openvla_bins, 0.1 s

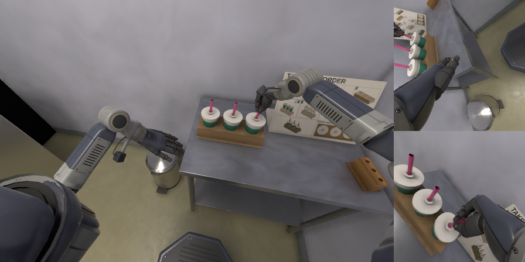R 268 -93 672, 0 63 78, -17 -77 62, 1, tips 15 38 124, 21 50 125, 3 58 126, -13 49 122, -28 51 109. L -166 91 637, -19 50 84, -98 -8 -17, 29, tips 56 -104 74, 27 -143 97, 5 -153 101, -18 -145 97, -40 -123 85. Base. Camera 649, 0 -64 -77

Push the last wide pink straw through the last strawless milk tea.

128 124 123 128 128 128 16 128 127 128 128 129 128 128 129 128 128 129 128 128 129 128 128 128 128 128 128 128 78 128 128 128 128 128 128 128 128 128 128 128 128 128 128 128 128 128 128
